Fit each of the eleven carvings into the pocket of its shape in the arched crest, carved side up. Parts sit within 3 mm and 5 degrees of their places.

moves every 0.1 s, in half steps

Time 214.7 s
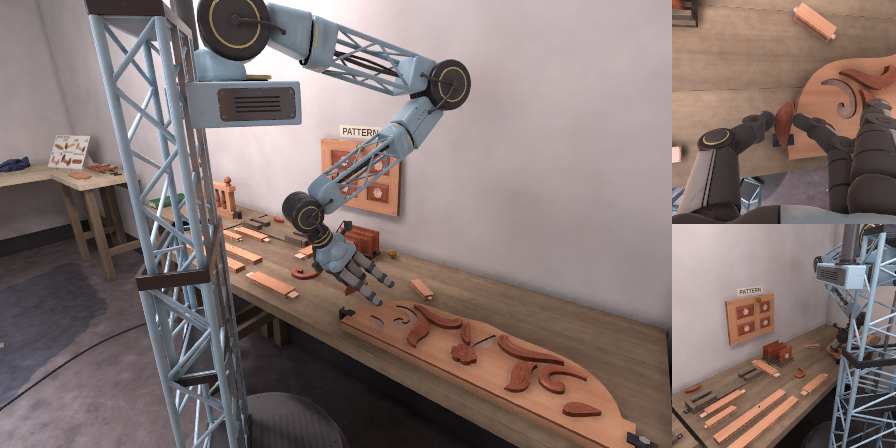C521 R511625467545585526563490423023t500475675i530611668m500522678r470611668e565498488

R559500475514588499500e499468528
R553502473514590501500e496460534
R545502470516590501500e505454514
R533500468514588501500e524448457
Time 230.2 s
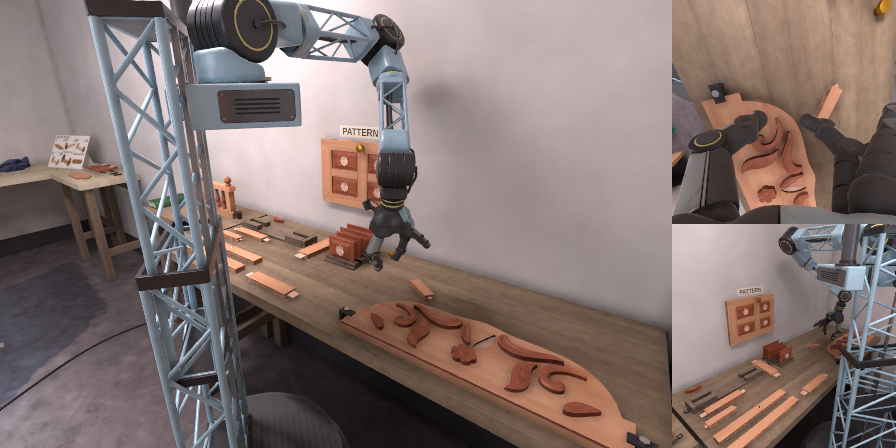C521 R531609476502597525583484554044t500465676i530625657m500533678r470624658e532465545

R414476594518530491500r500501499e454470538
R417486598518528495500e455476532
R421490602518526499500e457474530
R423494604518524503500e453478530
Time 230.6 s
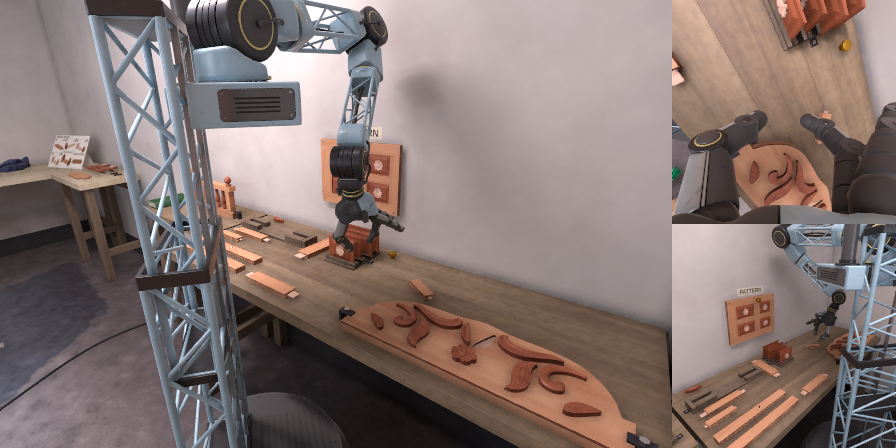C521 R514605498513593534591475532044t500465676i530625657m500533678r470624657e522459553

R425496604516522505500e451476528
R427500608514520505500e451470526
R431500609514520505500e449468526
R433500611512520507500e443466525
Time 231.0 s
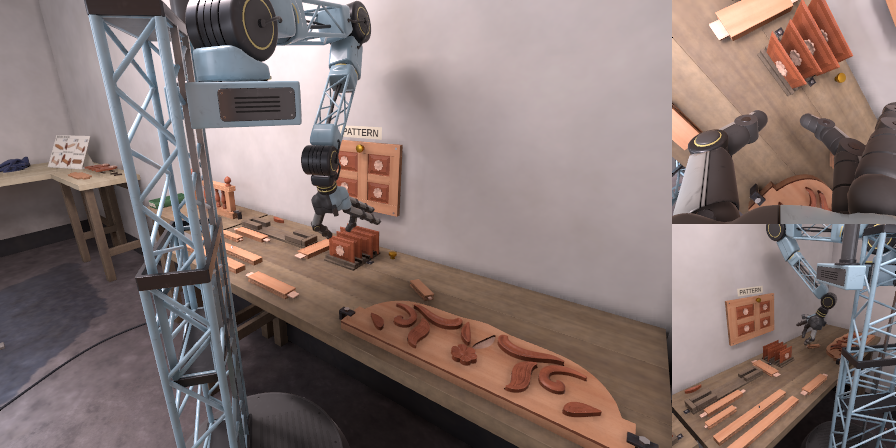C521 R500605518516590541596475516044t500465676i530625657m500533678r470624657e510452560

R435500611510520508500e439460525
R437498613508518506500e439462519
R439498615508518504500e439460519
R439498615508518504500e435462519
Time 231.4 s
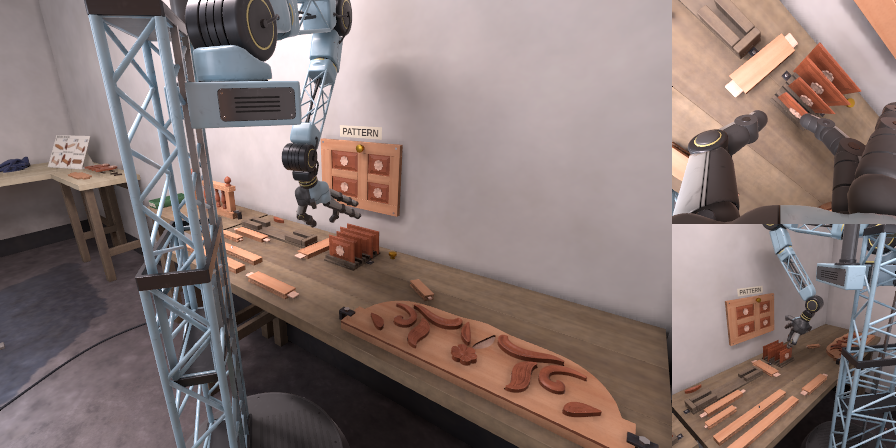C521 R485605546520587545598479498044t500465676i530625657m500533678r470624657e496443565

R441500617508518504500e435468517
R445500617508518504500e437472515
R447500617506516502500
R448500619506516502500
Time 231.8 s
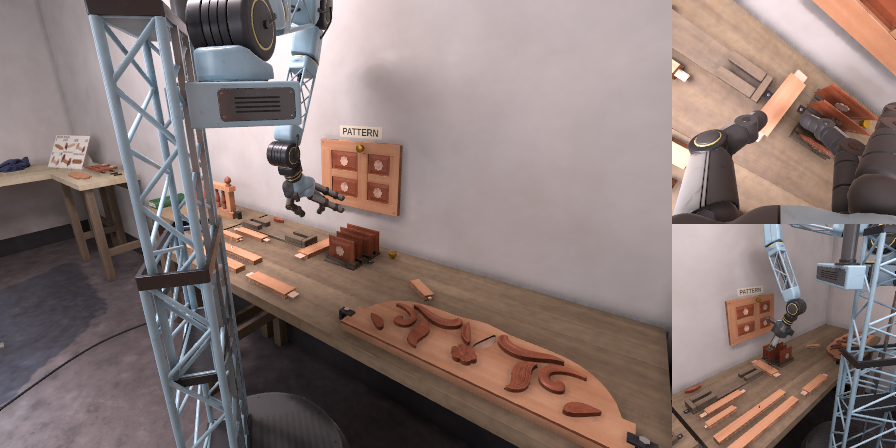C521 R473605572524585546597482483044t500465676i530625657m500533678r470624657e482437568

R448502621504518502500e436486511
R452504620504518500500e427490513
R454506620502518500500e423498514
R454508620502518498500e420502512
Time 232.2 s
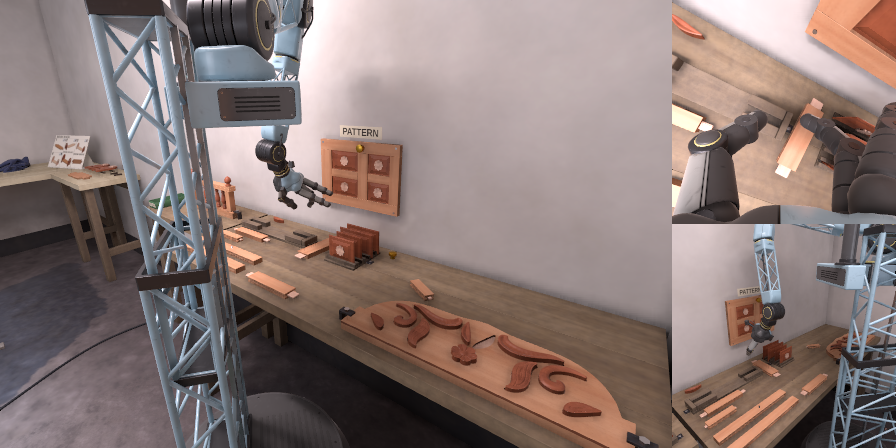C521 R462606598530584545594482470044t500465676i530625657m500533678r470624657e467435571

R456510620500520498500e416516512
R458512620498520496500e418526512
R459512618498520496500e461542512
R463518610496520496500e497566514
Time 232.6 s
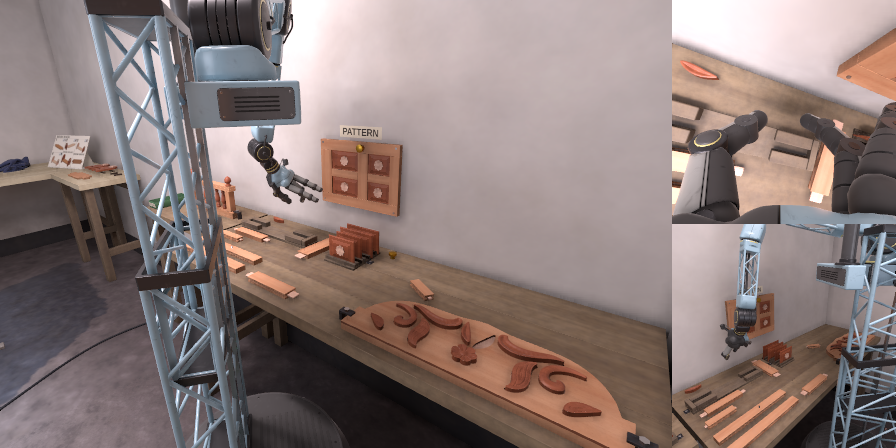C521 R453609624539584539587480456044t500465676i530625657m500533678r470624657e452441574

R471520605494520494500e495576514
R473524597496520494500
R472526585496516494500
R478528577496514494500
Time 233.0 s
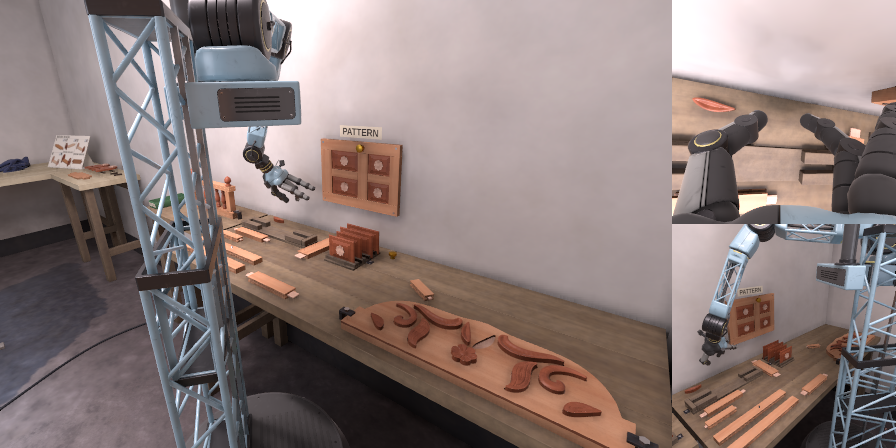C521 R446614646547583528579474445044t500465676i530625657m500533678r470624657e449459576

R483540565496514494500
R486560551498512496500
R491562528500506498500
R498552510
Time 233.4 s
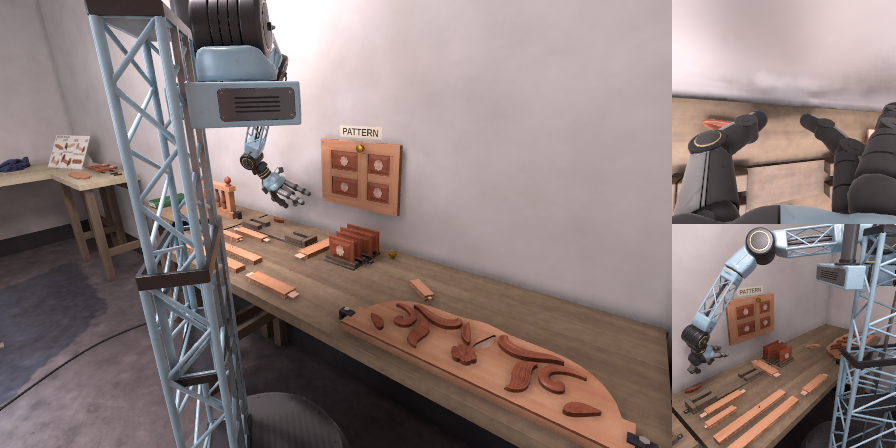C521 R443626657552583520573469439044t500465676i530625657m500533678r470624657e444481576

R502532500
hold
R500500500
hold
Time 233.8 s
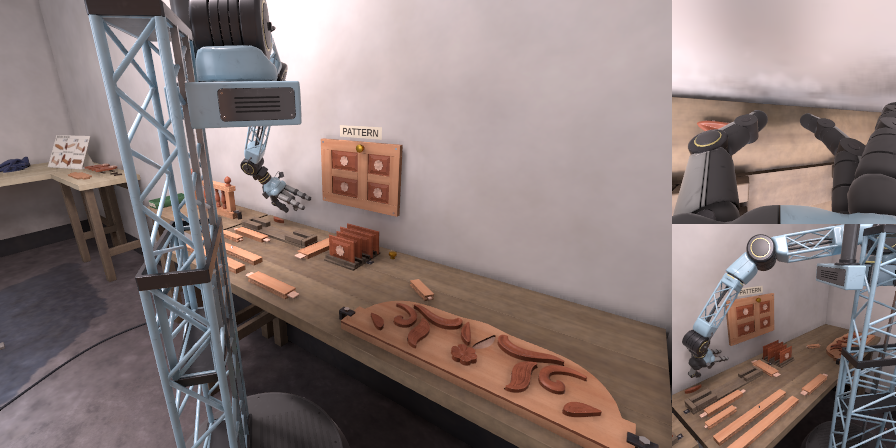C521 R443630657552583521573470439044t500465676i530625657m500533678r470624657e444485575

hold
hold
R500482500
R500466500
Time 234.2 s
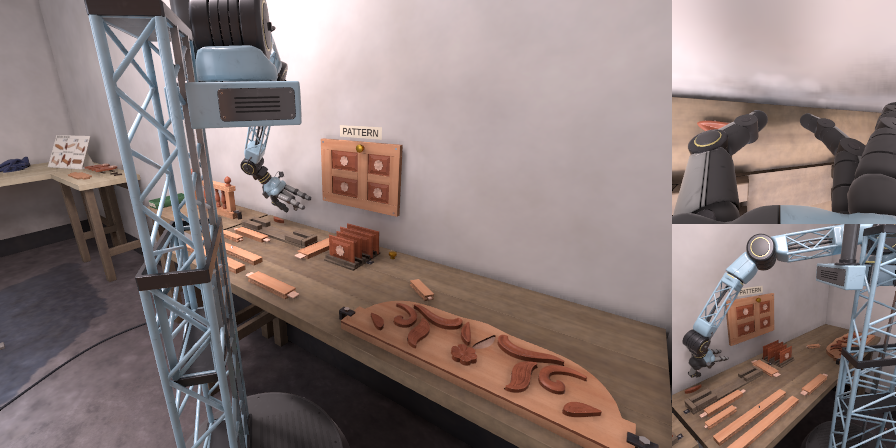C521 R443629657552583522573470439044t500465676i530625657m500533678r470624657e444484575

R500462500
R500474498e498472502
R500496500
R500518500
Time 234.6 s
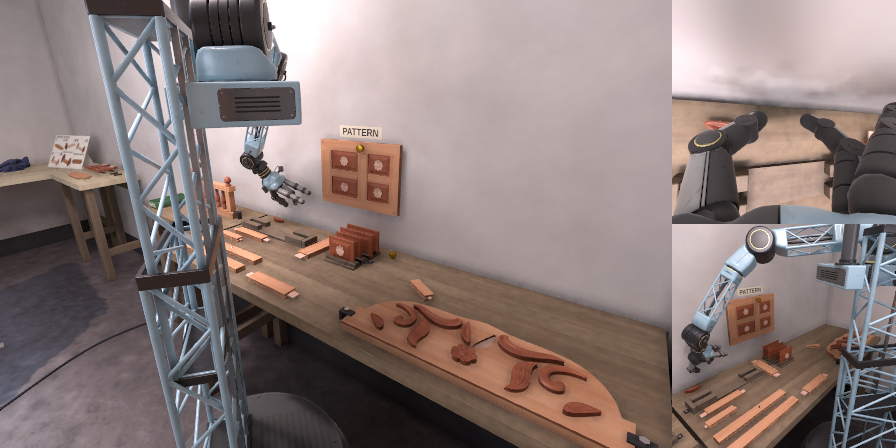C521 R443623657552583522573470439044t500465676i530625657m500533678r470624657e444478576

R500532500
R500534500
R498522498
hold
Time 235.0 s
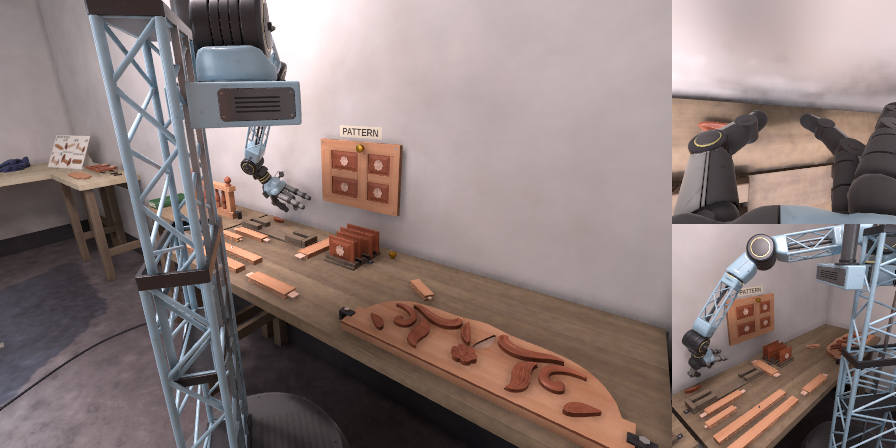C521 R443630657552583521573470439044t500465676i530625657m500533678r470624657e443485575

hold
hold
R500482500
R500466500
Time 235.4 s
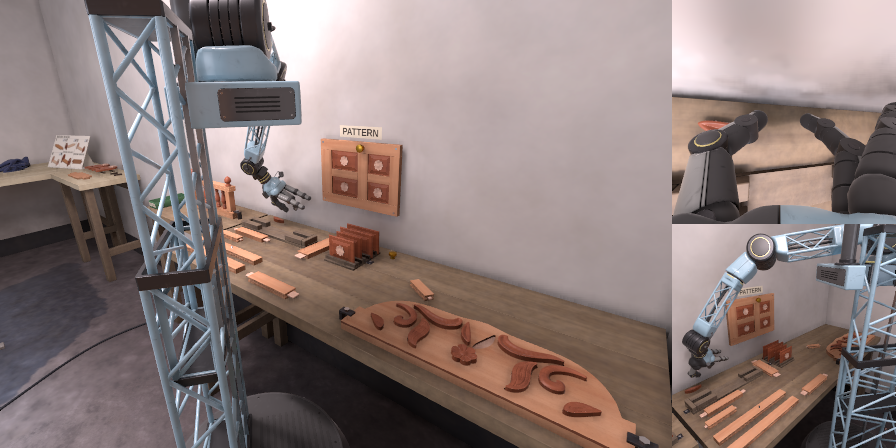C521 R443629657552583522573470439044t500465676i530625657m500533678r470624657e443484575

R500462500
R502472498
R502496500
R500520500
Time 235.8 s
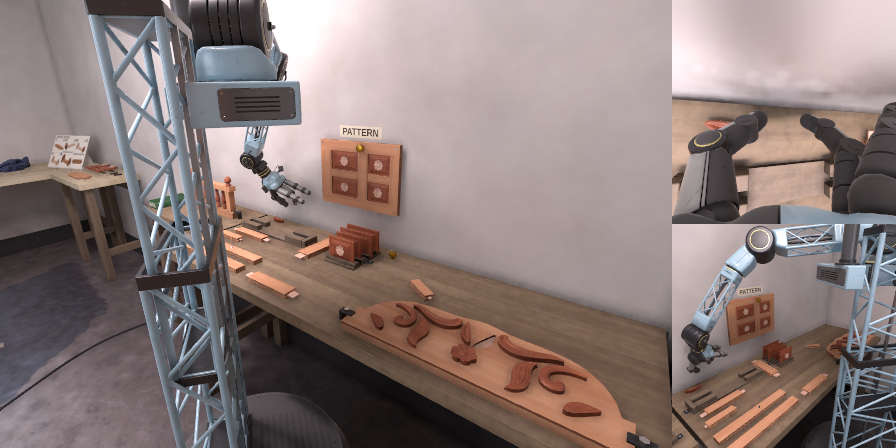C521 R443623657552583522573470439044t500465676i530625657m500533678r470624657e444479576

R500534500
R500534498
R500520498
R500506500
